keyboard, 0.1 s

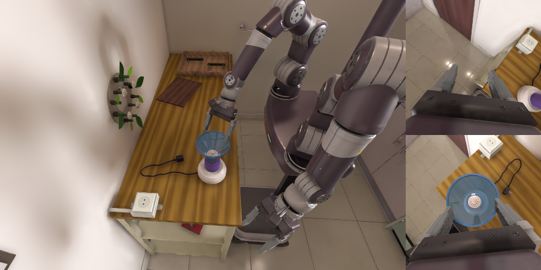R 47 625 567, -29 87 -40, -81 0 59, 94. L 140 621 167, -52 82 -26, -44 1 90, 70. Base. Camera 897, -1 75 66, 100 1 0

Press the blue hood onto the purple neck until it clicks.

R> a4 f1 s7 k3 j2
